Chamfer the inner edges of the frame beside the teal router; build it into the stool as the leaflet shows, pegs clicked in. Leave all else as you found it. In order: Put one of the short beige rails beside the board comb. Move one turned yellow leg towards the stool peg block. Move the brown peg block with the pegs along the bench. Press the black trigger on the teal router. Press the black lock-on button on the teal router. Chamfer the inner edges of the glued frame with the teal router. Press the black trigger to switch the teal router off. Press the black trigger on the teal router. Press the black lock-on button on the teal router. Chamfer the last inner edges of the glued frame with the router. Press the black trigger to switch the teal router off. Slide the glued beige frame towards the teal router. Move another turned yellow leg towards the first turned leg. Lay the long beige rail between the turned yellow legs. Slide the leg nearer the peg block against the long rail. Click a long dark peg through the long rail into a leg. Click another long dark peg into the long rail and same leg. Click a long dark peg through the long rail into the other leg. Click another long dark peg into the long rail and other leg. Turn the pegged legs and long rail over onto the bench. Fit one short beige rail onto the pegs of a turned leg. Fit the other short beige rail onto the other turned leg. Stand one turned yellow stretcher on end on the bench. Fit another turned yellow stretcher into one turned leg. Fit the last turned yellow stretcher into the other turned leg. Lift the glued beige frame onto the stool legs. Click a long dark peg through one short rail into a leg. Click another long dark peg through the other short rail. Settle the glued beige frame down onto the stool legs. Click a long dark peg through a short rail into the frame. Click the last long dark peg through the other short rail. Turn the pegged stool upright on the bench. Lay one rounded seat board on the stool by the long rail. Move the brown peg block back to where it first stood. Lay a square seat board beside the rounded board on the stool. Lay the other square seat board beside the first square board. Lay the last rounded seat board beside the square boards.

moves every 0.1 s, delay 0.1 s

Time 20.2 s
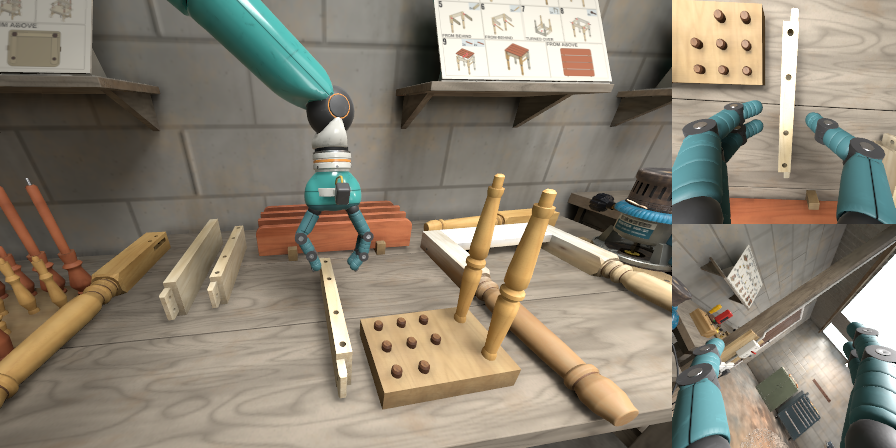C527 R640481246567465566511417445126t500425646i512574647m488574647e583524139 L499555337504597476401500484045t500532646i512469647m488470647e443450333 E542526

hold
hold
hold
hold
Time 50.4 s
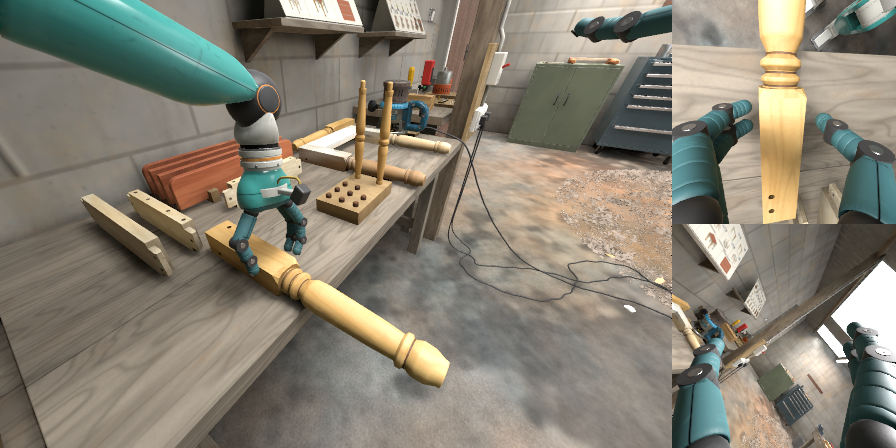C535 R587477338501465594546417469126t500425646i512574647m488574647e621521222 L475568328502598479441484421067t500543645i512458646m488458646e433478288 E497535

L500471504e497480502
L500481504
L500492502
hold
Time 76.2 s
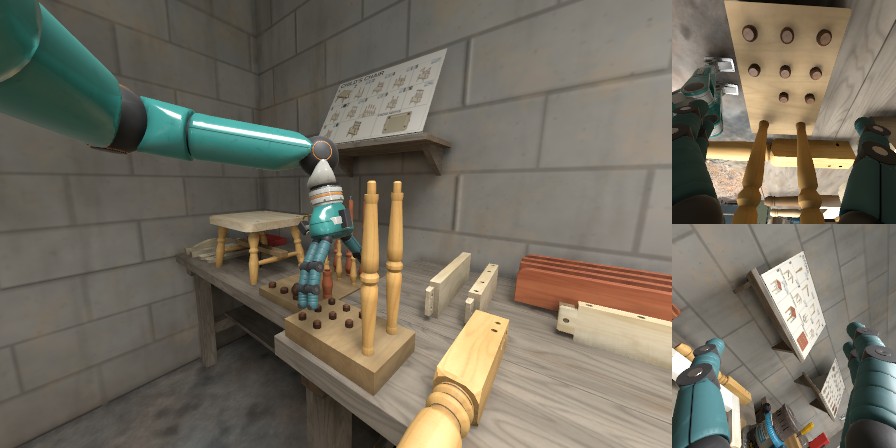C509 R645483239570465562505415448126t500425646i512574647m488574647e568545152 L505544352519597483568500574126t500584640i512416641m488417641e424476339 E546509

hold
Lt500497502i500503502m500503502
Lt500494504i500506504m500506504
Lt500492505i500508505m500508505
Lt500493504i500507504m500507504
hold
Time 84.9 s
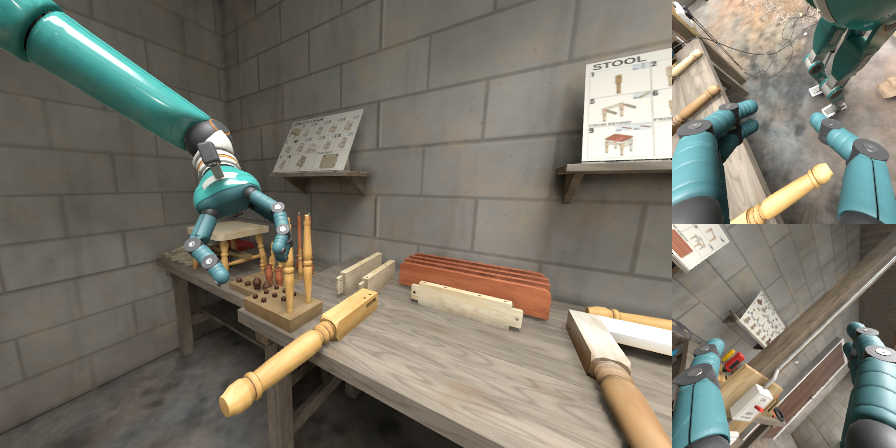C510 R656472192578458547499425434126t500425646i512574647m488574647e560542133 L476522321545568442411533469055t500537646i512464647m488465647e400443315 E546509

B504480496
B505476495
B506472494
B507469493
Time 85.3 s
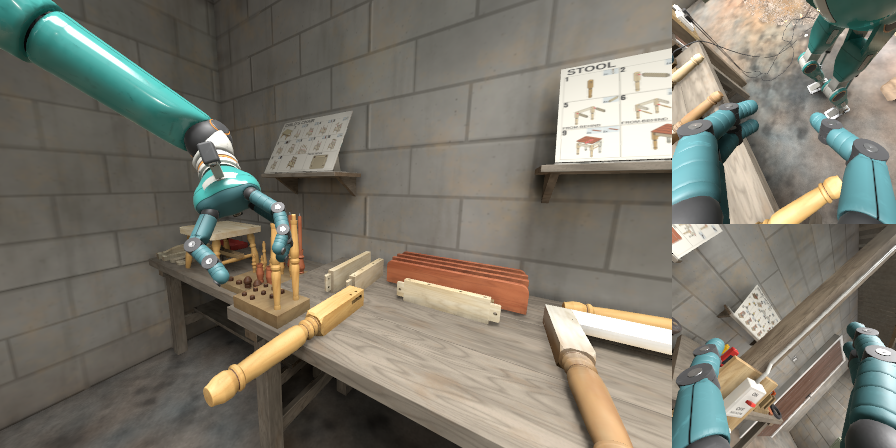C510 R656472192578458547499425434126t500425646i512574647m488574647e559542134 L476522321545568442411533469055t500537646i512464647m488465647e399443315 E546509

B507467493
B507466493
B507464492
B507464492
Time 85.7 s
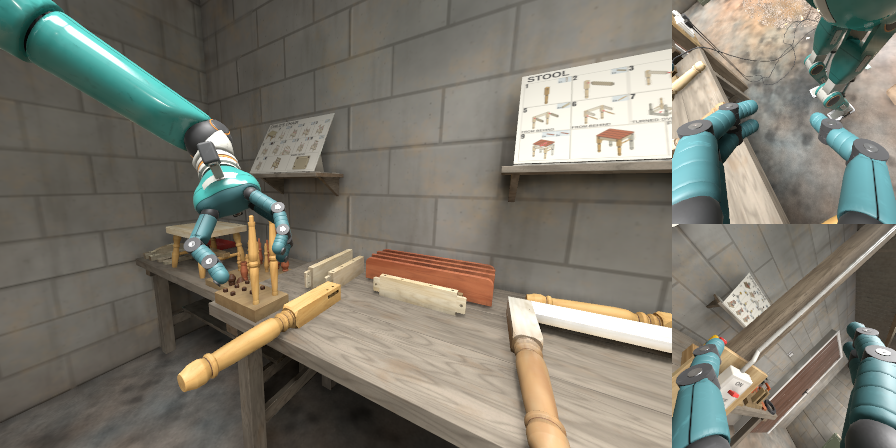C510 R656472192578458547499425434126t500425646i512574647m488574647e559542135 L476522321545568442411533469055t500537646i512464647m488465647e398443315 E546509

B507464493
B507464493
B507466492
B507467493
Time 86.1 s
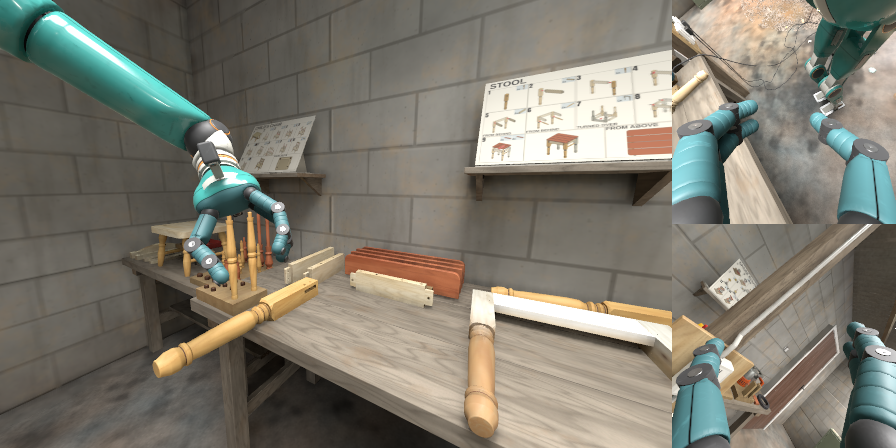C509 R656472192578458547499425434126t500425646i512574647m488574647e559542135 L476522321545568442411533469055t500537646i512464647m488465647e398443316 E546509

B507470494
B506473494
B505477495
B504480496
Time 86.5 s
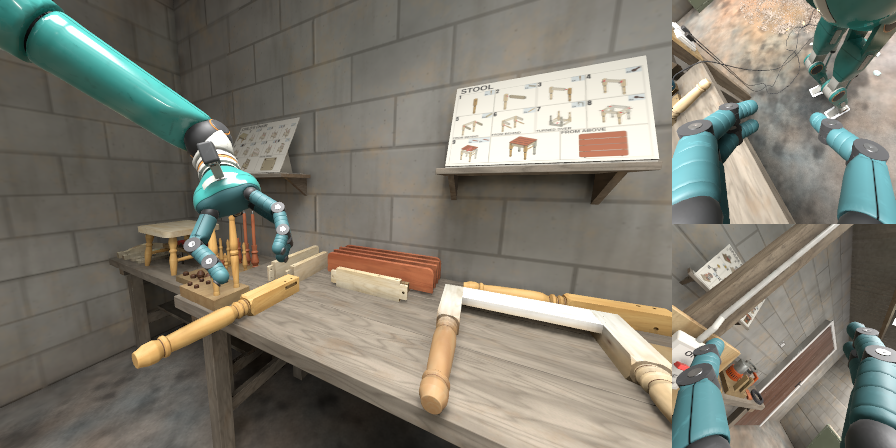C509 R656472192578458547500425434126t500425646i512574647m488574647e559542134 L476522321545568442411533469055t500537646i512464647m488465647e398443315 E546509

B503484497
B502489497
B501494498
B502497499
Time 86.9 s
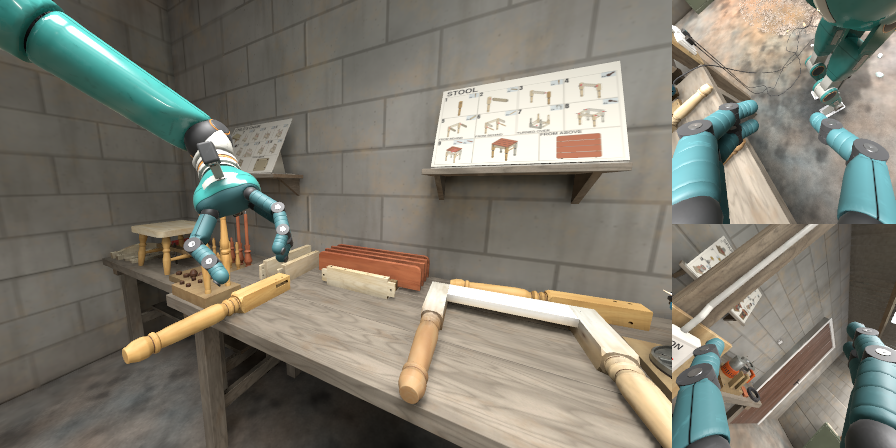C509 R656472192578458547500425434126t500425646i512574647m488574647e559542134 L476521321545568442411533469055t500537646i512464647m488465647e399443315 E546509

B506498500
B514495499
B524491497
B533487495
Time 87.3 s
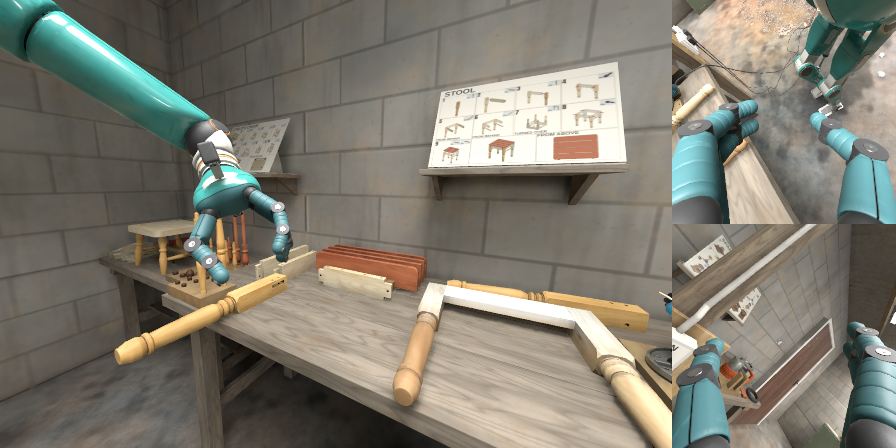C509 R656472192578458547499425434126t500425646i512574647m488574647e559542133 L476522322545568442411533469055t500537646i512464647m488465647e399443314 E546509

B540484494
B547481493
B552479493
B557477492
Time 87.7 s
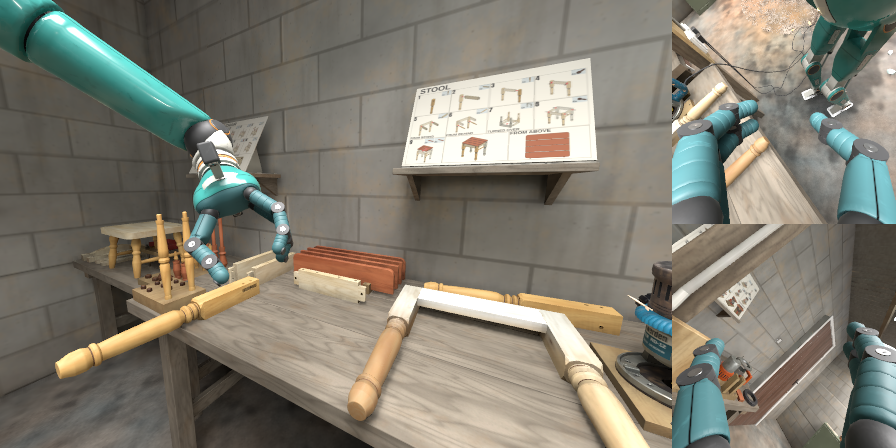C509 R656472192578458547499425434126t500425646i512574647m488574647e558542132 L476522321545568442411533469055t500537646i512464647m488465647e397443313 E546509

B560476492
B562475491
B563475491
B561476492
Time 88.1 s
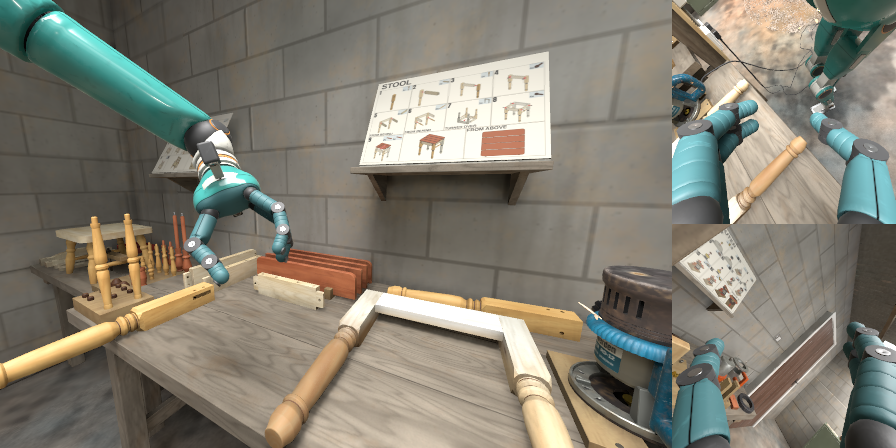C509 R656472192578458547499425434126t500425646i512574647m488574647e557542132 L476522321545568442411533469055t500537646i512464647m488465647e396443313 E546509

B558477492
B555479492
B550480493
B544483494
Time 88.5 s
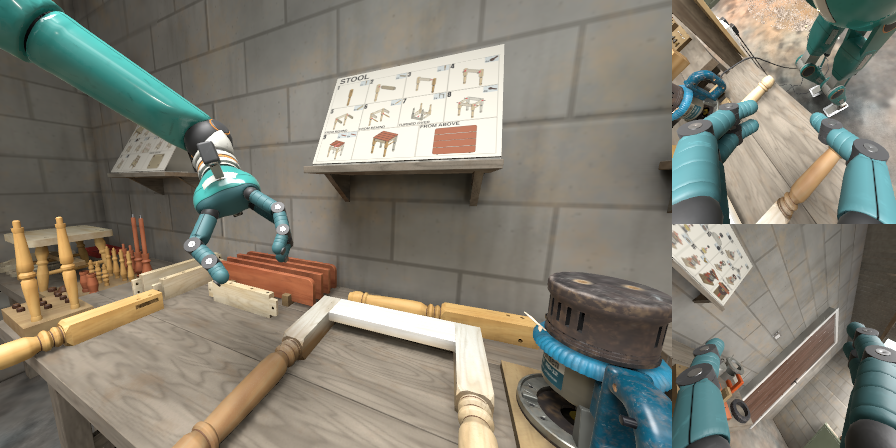C510 R656472192578458547500425434126t500425646i512574647m488574647e557542132 L476522321545568442411533469055t500537646i512464647m488465647e397443313 E546509

B538485495
B531488496
B521492497
B512495498
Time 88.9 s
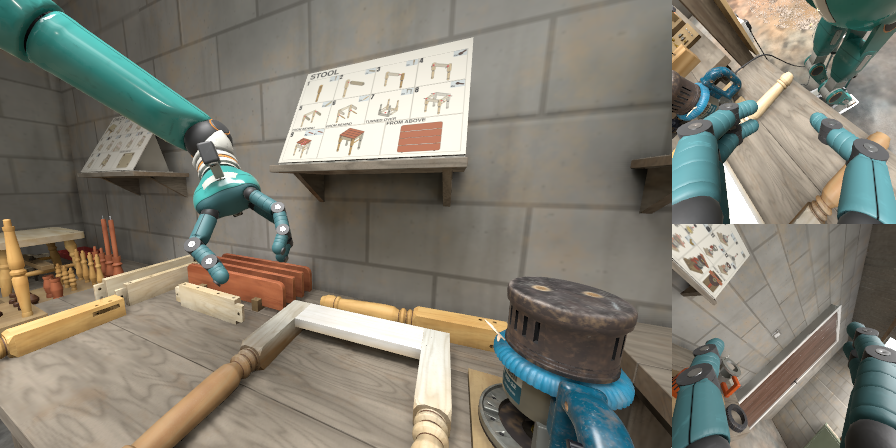C510 R656472192578458547500425434126t500425646i512574647m488574647e558542133 L475522321545568442411532469055t500537646i512464647m488465647e398443314 E546509

hold
hold
hold
hold
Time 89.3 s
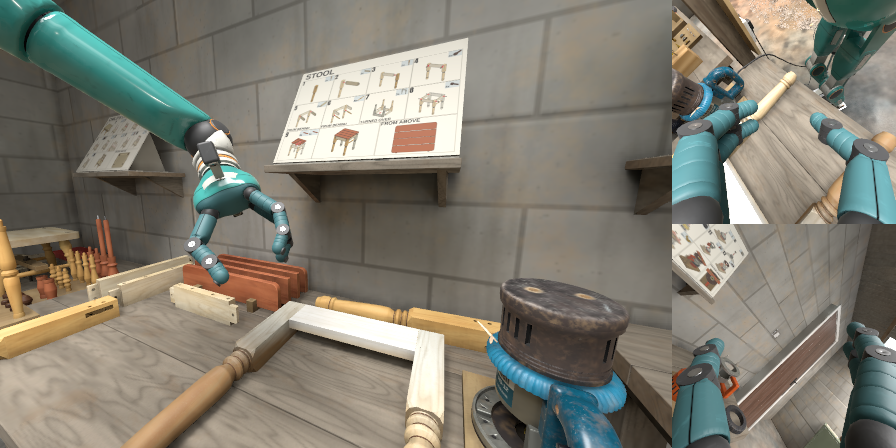C509 R656472192578458547499425433126t500425646i512574647m488574647e560542133 L476522321545568442411533469055t500537646i512464647m488465647e400443315 E546509

hold
hold
hold
L509508492497503498500
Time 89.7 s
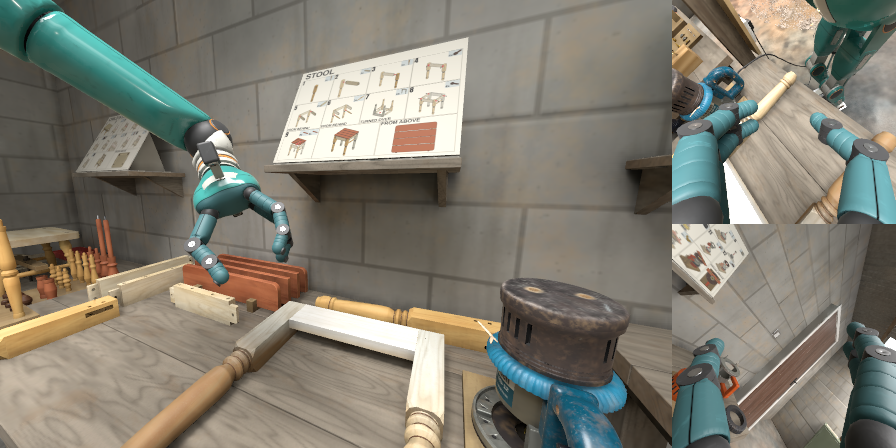C509 R656472192578458547499425434126t500425646i512574647m488574647e560542133 L476522321545568442411533469055t500537646i512464647m488465647e400443315 E546509

L519518484494507496500
L527526476492510494500
L532528470490511492500
L533527465489510491500
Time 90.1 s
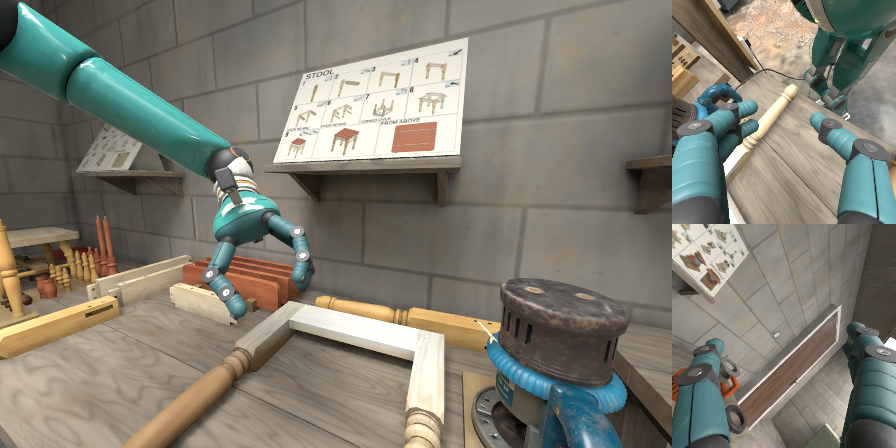C509 R656472192578458547499425434126t500425646i512574647m488574647e560542133 L485530313542559431410536476055t500537646i512464647m488465647e404453322 E546509

L533525463489509490500
L533523461488507490500
L533519460487505490500
L534515460487502490500e518555503
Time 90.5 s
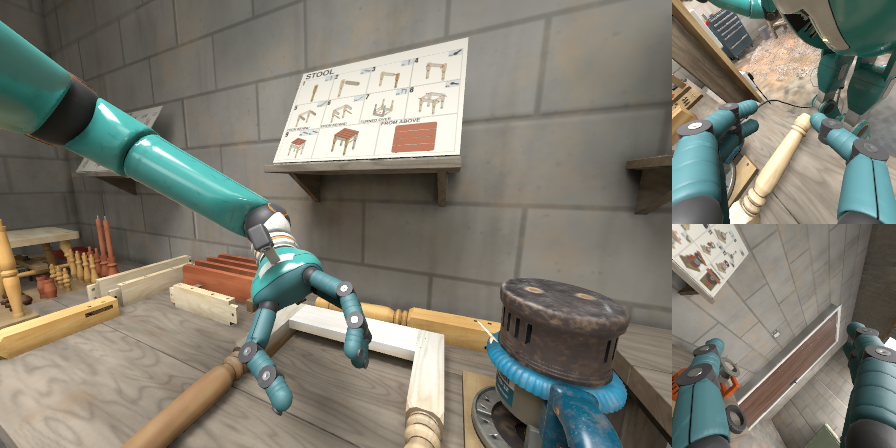C509 R656472192578458547499425434126t500425646i512574647m488574647e560542133 L499540296539538416413546480055t500537646i512464647m488465647e414475331 E546509

L535513460486499490500e514563494
L537510462485494492500e510566485
L540507467484489494500e507566477
L538507481484484500500e500557472
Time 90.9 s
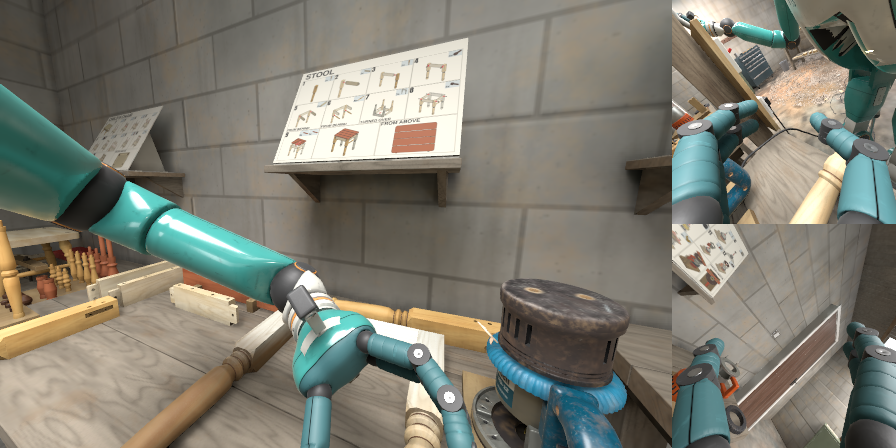C509 R656472192578458547499425434126t500425646i512574647m488574647e560542133 L516545278546513412421551466055t500537646i512464647m488465647e421502329 E546509

L533508497484480507500e494546469
L522512511486479512500e487532471
L512516521488480515500e483520475
L505519528489481518500e481512480
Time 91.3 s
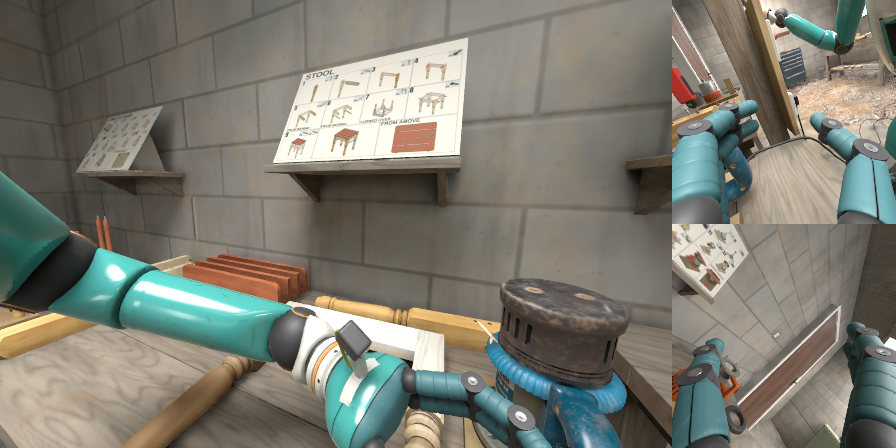C509 R656472192578458547499425434126t500425646i512574647m488574647e560542133 L529549279569501428431531434055t500537646i512464647m488465647e419523317 E546509

L499520532490482519500e481506484
L494520533490482520500e480501487
L492517532491483519500e483494493
L497502525497490509500
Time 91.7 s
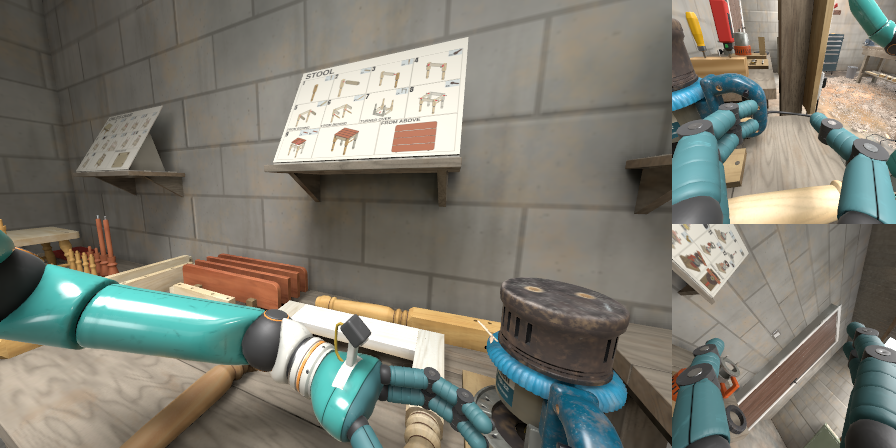C509 R656472192578458547499425434126t500425646i512574647m488574647e560542133 L528558293585515449448501415055t500537646i512464647m488464647e411526309 E546509

L503487516502496500500
L503488508502499498500
hold
L500499500501500500500
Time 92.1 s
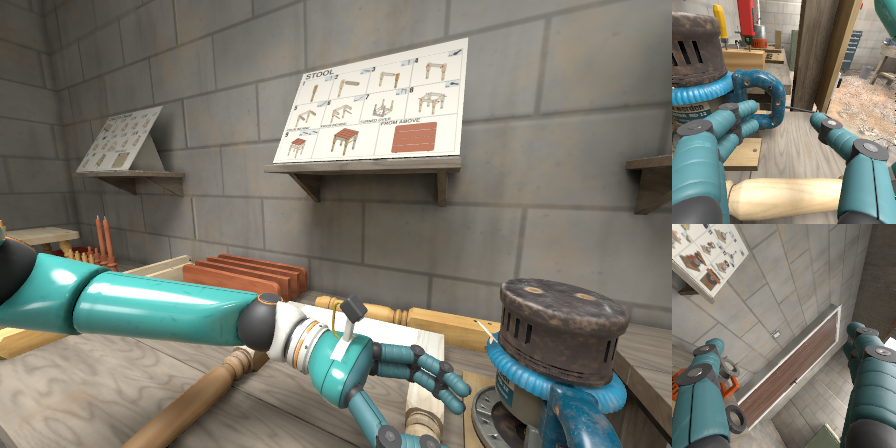C509 R656472192578458547499425434126t500425646i512574647m488574647e560542133 L529555300587517454454500411055t500537646i512464647m488464647e408523310 E546509

hold
hold
hold
L501499499500501499500
L503496496500502498500e503510492
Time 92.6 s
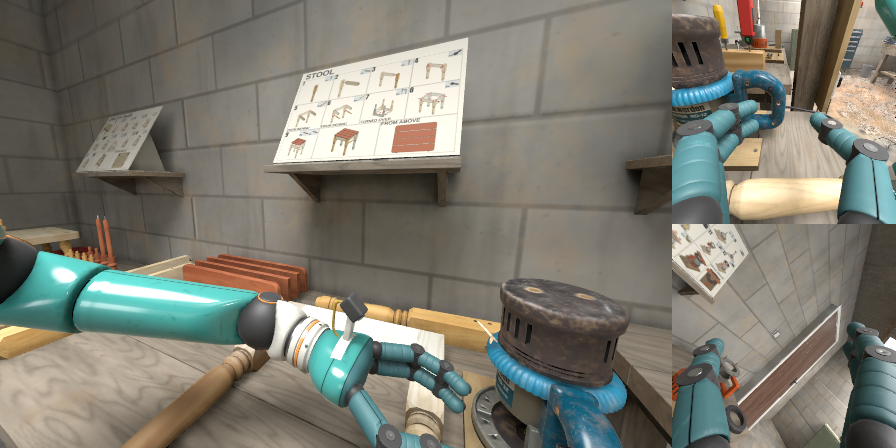C509 R656472192578458547499425434126t500425646i512574647m488574647e560542133 L529555300587518454453500412055t500537646i512464647m488465647e408523310 E546509

L505493494500502497500e504519484
L505492494500503496500e506525478
L503494496500502497500e508529473
L500498499e508529469
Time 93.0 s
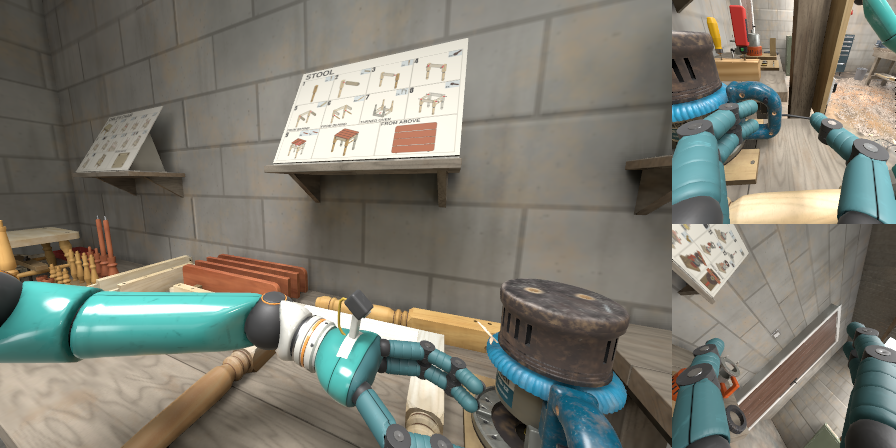C509 R656472192578458547499425434126t500425646i512574647m488574647e560542133 L531552297586513451450503413055t500537646i512464647m488465647e410530304 E546509

L498504502500499502500e509526467
L497507506500498503500e509521470
L496509506500497504500e507516476
L496507504500497503500e503510485
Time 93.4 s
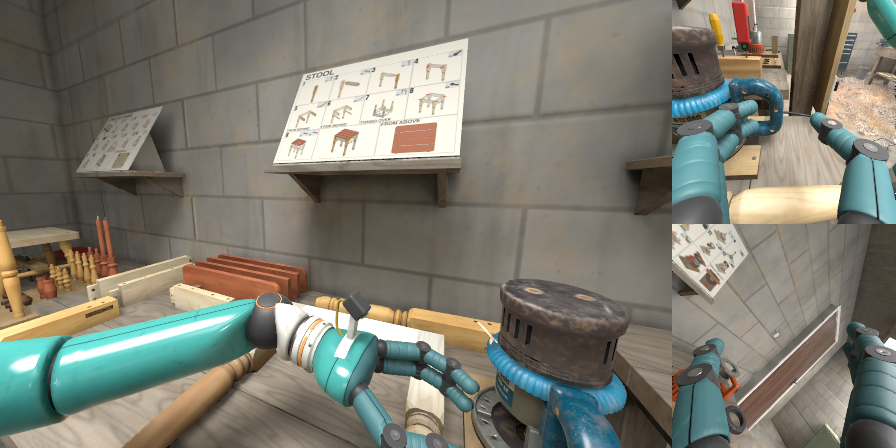C509 R656472192578458547499425434126t500425646i512574647m488574647e560542133 L530554299587516453452501412055t500537646i512464647m488464647e414542290 E546509

L498502502e501504493
Le501500499
hold
hold
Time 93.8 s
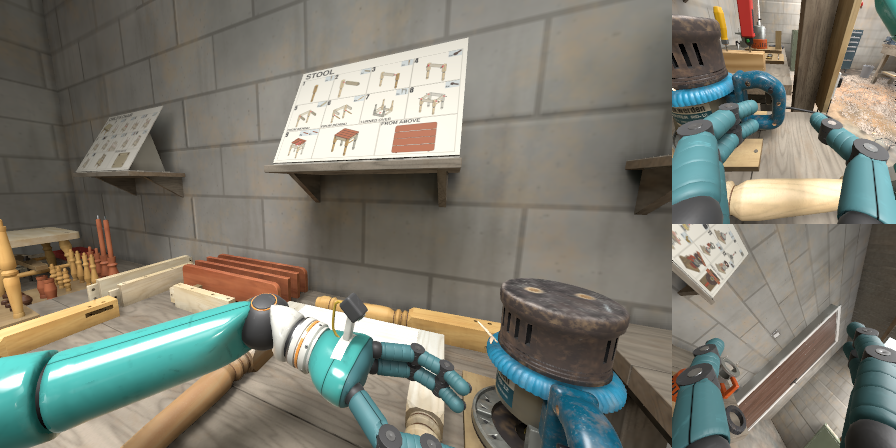C509 R656472192578458547499425434126t500425646i512574647m488574647e560542133 L529555300587517455454501411055t500537646i512464647m488464647e415544286 E546509

E499501
L500500500 E485508
E458521
E427536
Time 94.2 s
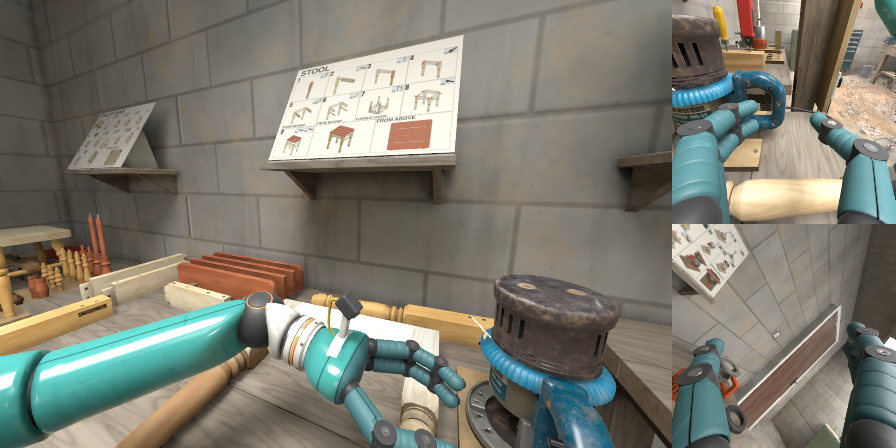C511 R657472197576458549502425434126t500425646i512574647m488574647e563542135 L526554301589517458457501410055t500537646i512464647m488464647e413544283 E544510

E408546
E408546
E430535
L500500500499500500500
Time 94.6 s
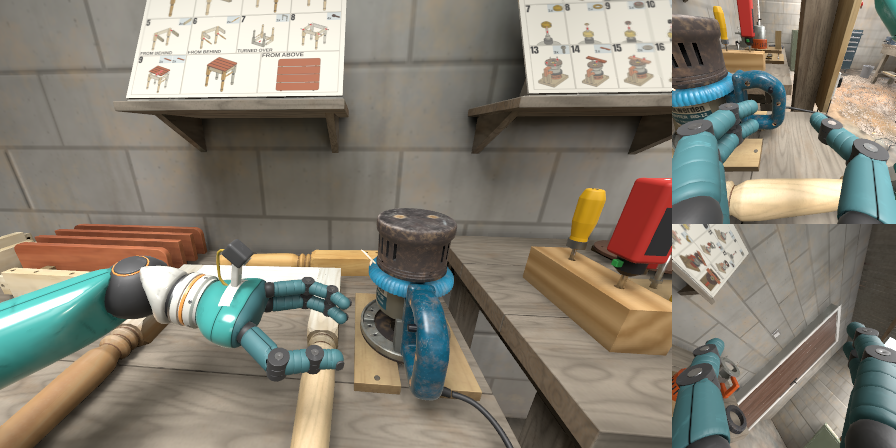C521 R657467256553458574526425439126t500425646i512574647m488574647e592537164 L497550305598517493493501400055t500537646i512464647m488464647e398539247 E523521

hold
hold
hold
hold
hold
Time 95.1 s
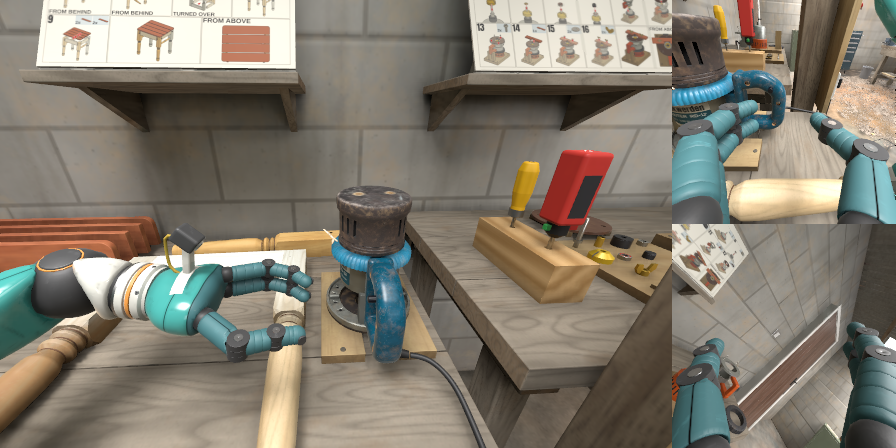C524 R653466271546458578531425441126t500425646i512574647m488574647e597536173 L490549304599517502502500400055t500537646i512464647m488464647e396538238 E517524

hold
Li500513501
Li500520497
Li500521495
Li500520494
Li500519492
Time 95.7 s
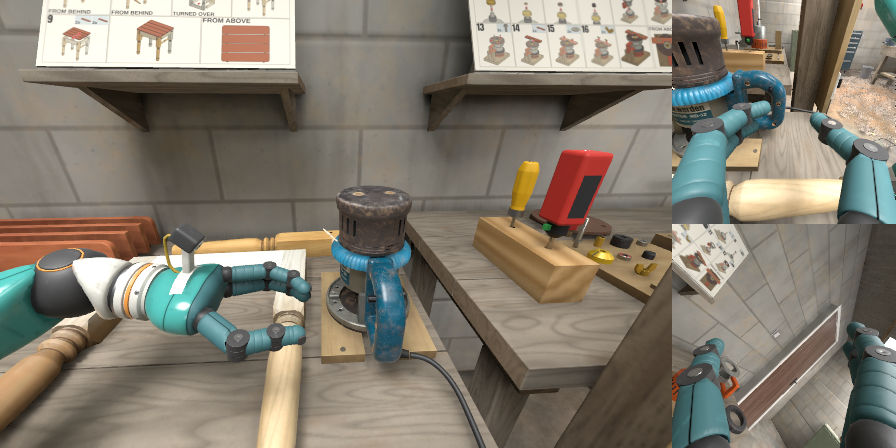C524 R653466271546458578531425441126t500425646i512574647m488574647e597536173 L490549304599517502502500400047t500537646i512481645m488465647e396538238 E517524

Li500518491
Li500517490
Li500516489
Li500515488
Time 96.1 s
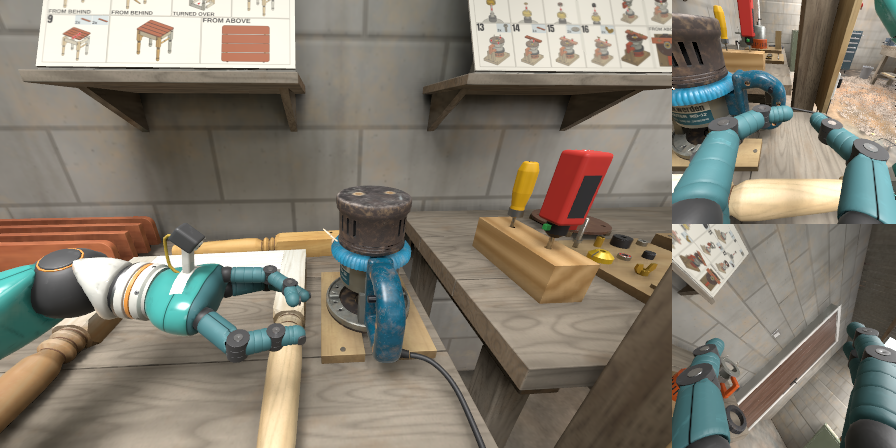C524 R653466271546458578531425441126t500425646i512574647m488574647e597536173 L490549304599517502502500400036t500537646i512503635m488464647e396538238 E517524

Li500514487
Li500510488
Li500506490
L502501500i500503492
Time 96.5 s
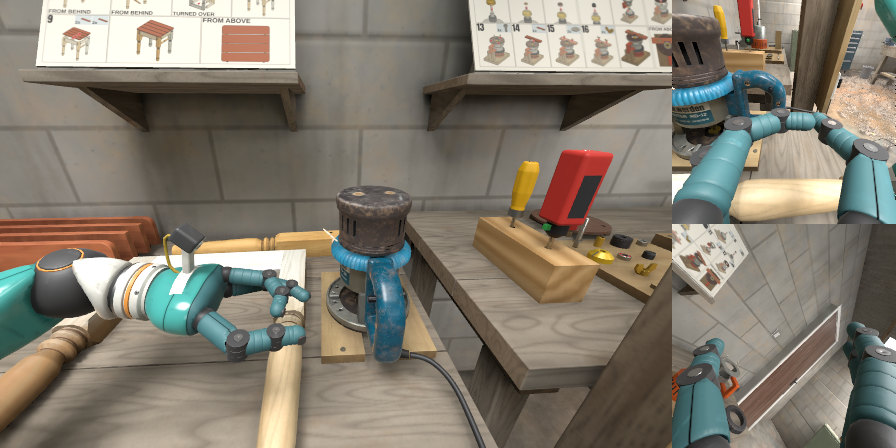C524 R653466271546458578531425441126t500425646i512574647m488574647e597536173 L490549304599517502502500400028t500537646i512520620m488464647e396538238 E517524

L513503503500499501500i500501493
L526506505500498501500i500501493
L536508507500497501500i500500493
L538508507500497501500i500500493
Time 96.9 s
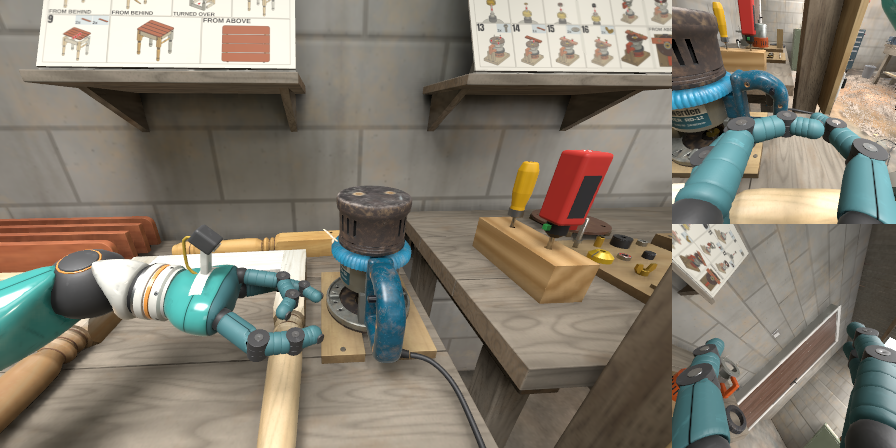C524 R653466271546458578531425441126t500425646i512574647m488574647e597536173 L496550305598518503503500400026t500537646i512522610m488464647e400539240 E517524

L531506505i500500493
L523504502i500499493
L518504501i500499494
L517503501
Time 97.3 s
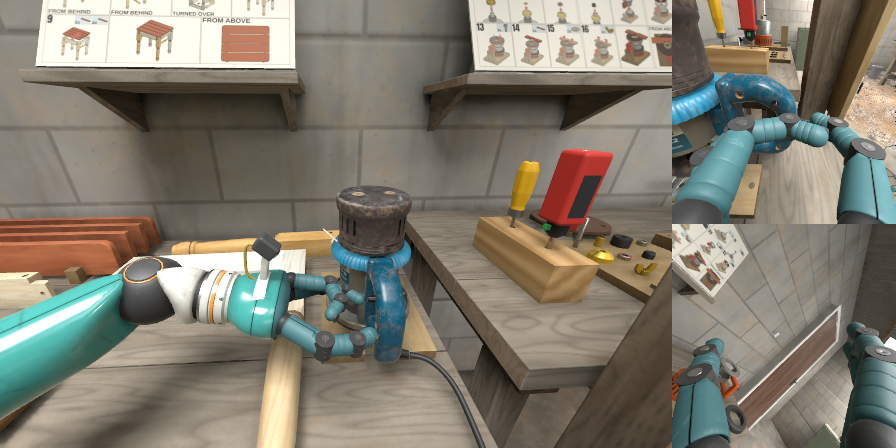C524 R653466271546458578531425441126t500425646i512574647m488574647e597536173 L509553308598518506506500400027t500537646i512522602m488464647e408543244 E517524

L514503501i500500498
L510502501
L505501500
hold
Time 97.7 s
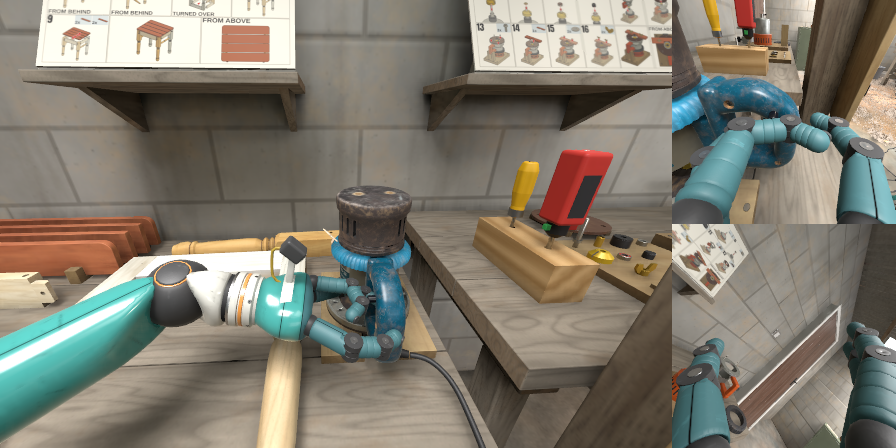C524 R653466271546458578531425441126t500425646i512574647m488574647e597536173 L516554308598518506506500400027t500537646i512522598m488464647e412544246 E517524

hold
Lt500506500m500509500
Lt500496498m500512501
Lt500474497m500517498
L500500500t500473497m500506500
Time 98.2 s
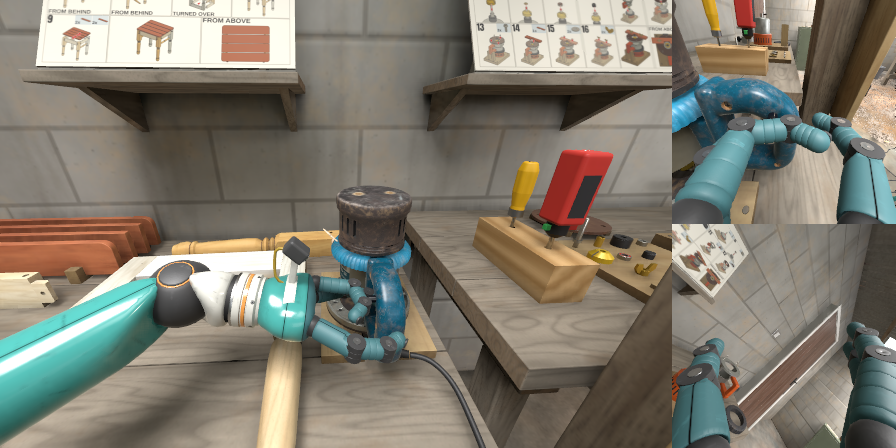C524 R653466271546458578531425441126t500425646i512574647m488574647e597536173 L516554308598518506506500400026t500539646i512522598m488470647e413544246 E517524

Lt500473495m500515499
Lt500474492m500520494
Lt500474492
Lt500474491
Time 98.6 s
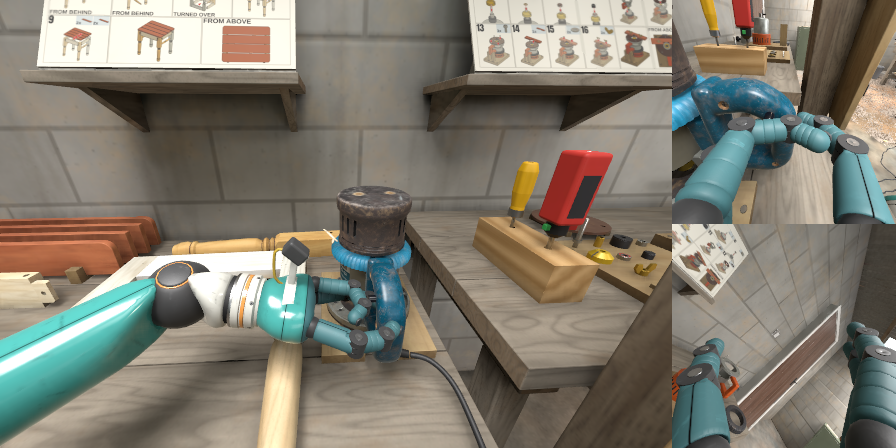C524 R653466271546458578531425441126t500425646i512574647m488574647e597536173 L516554307598519505505500400005t500520646i512522598m488474648e412544246 E517524

Lt500474491
hold
Lt500474490
hold
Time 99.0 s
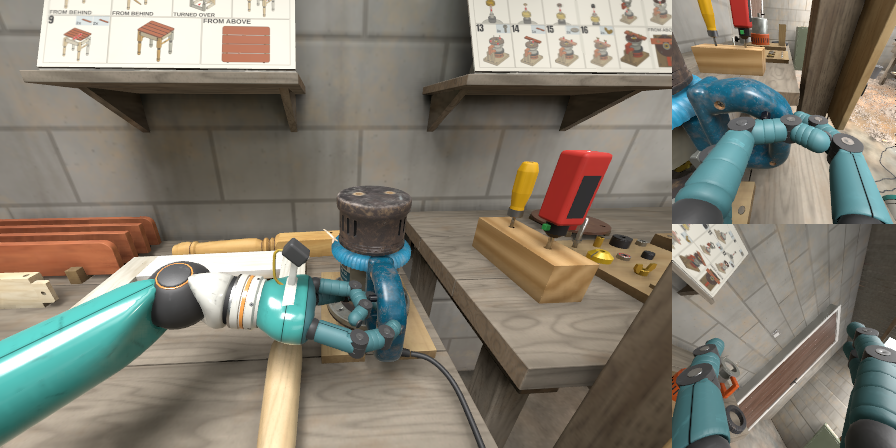C524 R653466271546458578531425441126t500425646i512574647m488574647e597536173 L516554307598518505505500400003t500517647i512522598m488471648e412544246 E517524

hold
hold
hold
Li500499507
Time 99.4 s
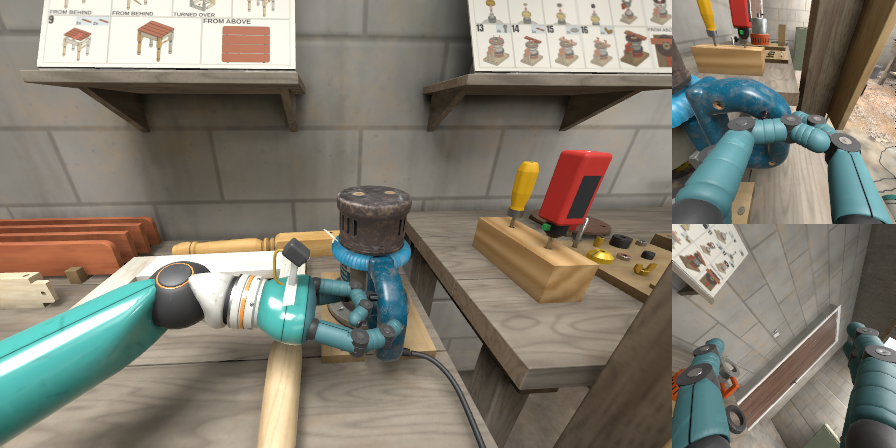C524 R653466271546458578531425441126t500425646i512574647m488574647e597536173 L516554307598518504505500400002t500516647i512522598m488471648e412544246 E517524

Li500495511
Li500495511
Li500496510
Li500498508
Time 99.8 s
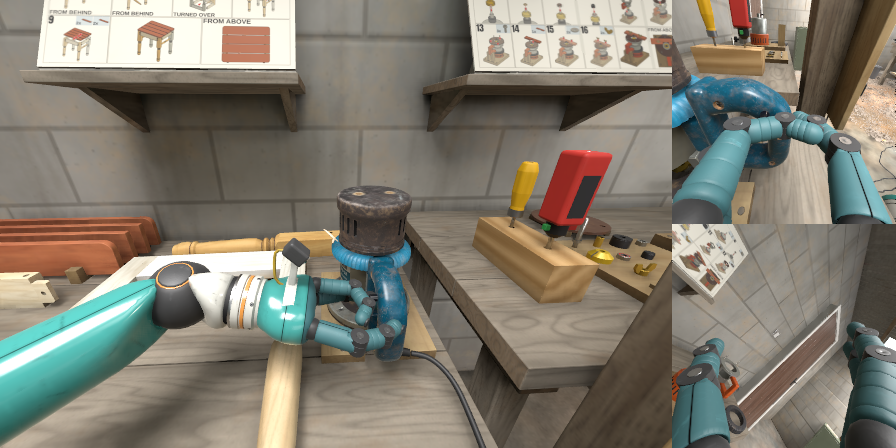C524 R653466271546458578531425441126t500425646i512574647m488574647e597536173 L516554307598518504504500400004t500516647i512519607m488471648e412544246 E517524

Li500498508
Li500496508
Li500495509m500523493
hold
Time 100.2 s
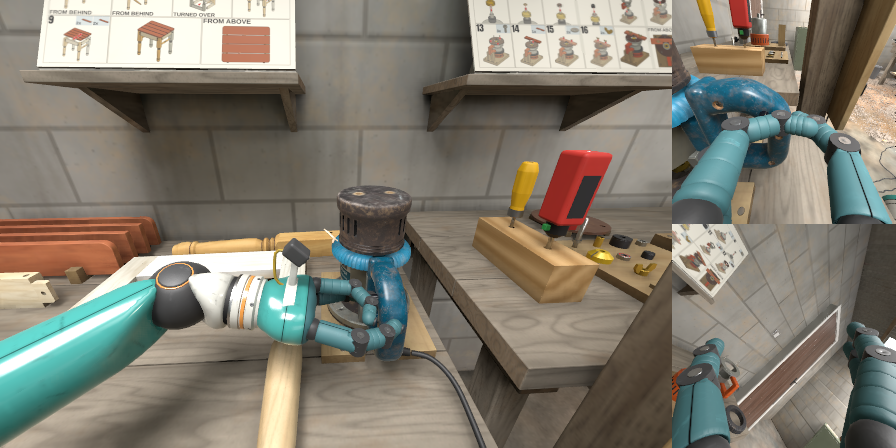C524 R653466271546458578531425441126t500425646i512574647m488574647e597536173 L516554307598518505505500400004t500515647i512518614m488470648e412544246 E517524

hold
hold
hold
hold
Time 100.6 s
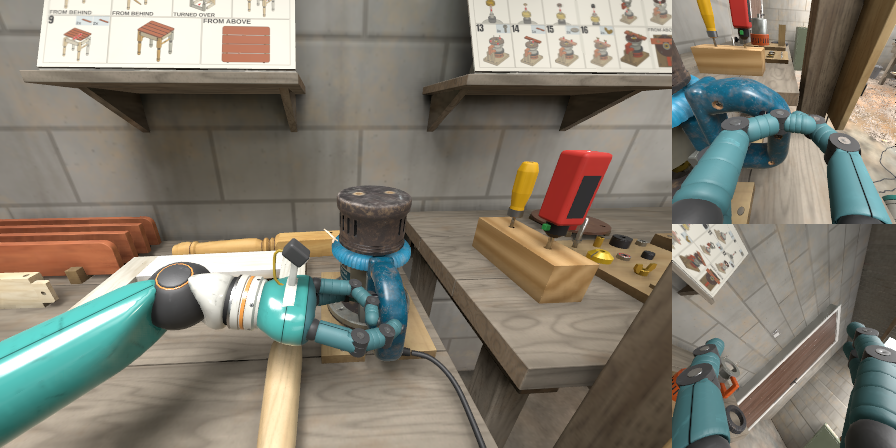C524 R653466271546458578531425441126t500425646i512574647m488574647e597536173 L516554307598518505505500400004t500515648i512517618m488470648e412544246 E517524

Lt500502498i500497507m500490500
Lt500513498i500496507m500483499
Lt500513498i500496508m500482499
Lt500513497i500492509m500490499
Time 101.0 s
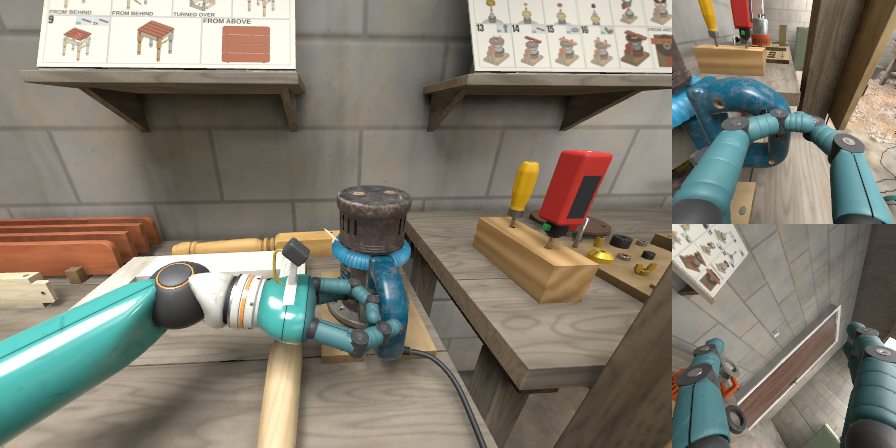C524 R653466271546458578531425441126t500425646i512574647m488574647e597536173 L516554307598518505505500400011t500519647i512518620m488462648e412544246 E517524

Lt500516498i500490511m500502501
Lt500513500i500486512m500508501
Lt500508501i500485512
Li500486510m500505500
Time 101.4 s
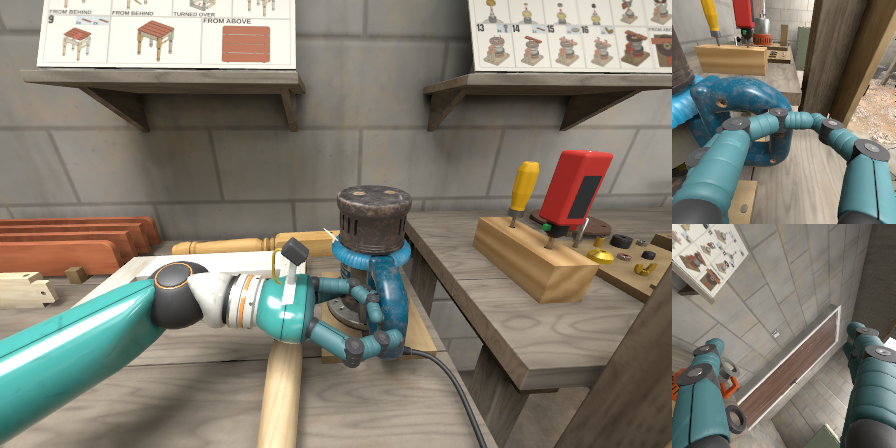C524 R653466271546458578531425441126t500425646i512574647m488574647e597536173 L516554307598518506506500400033t500536644i512516625m488456649e412544246 E517524

Li500487508
Li500488505
Lt500499500i500489503
Li500489502
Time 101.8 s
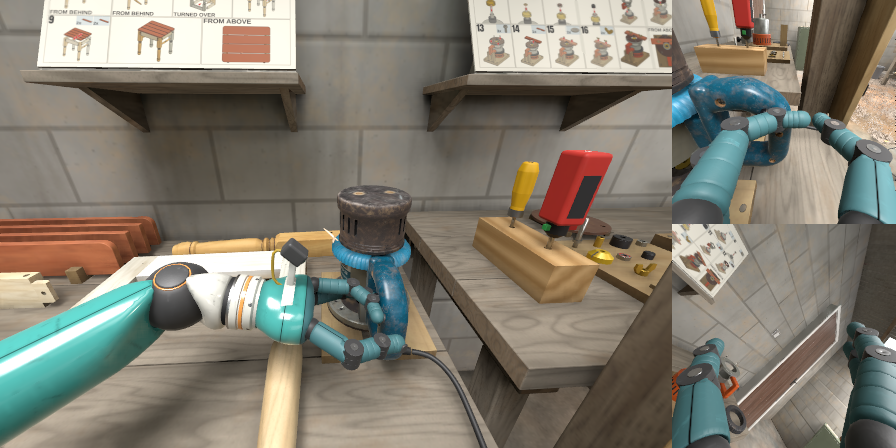C524 R653466271546458578531425441126t500425646i512574647m488574647e597536173 L516554307598518506506500400035t500540645i512515625m488461649e412544245 E517524

Li500490504
Li500491507
Li500493509
Li500495507
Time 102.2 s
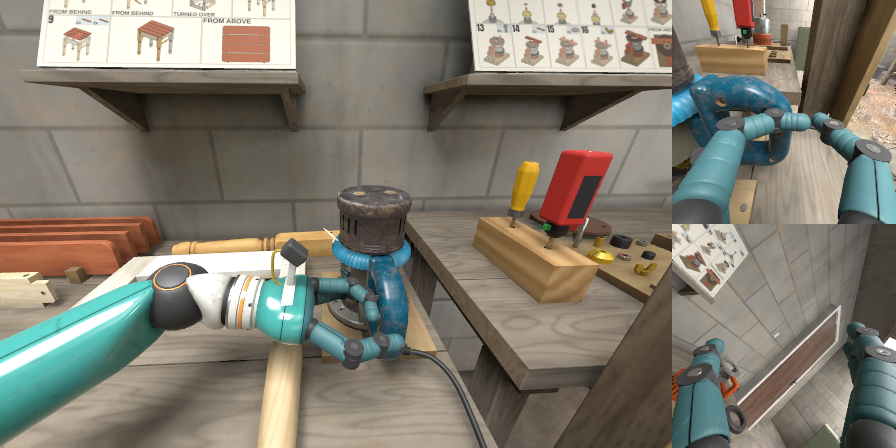C524 R653466271546458578531425441126t500425646i512574647m488574647e597536173 L516554307598518506506500400034t500539645i512514621m488461649e412544245 E517524

L498499504i500497506
L492498503i500497506
L485497501500500500500i500498506
L478496498i500501500m500500499
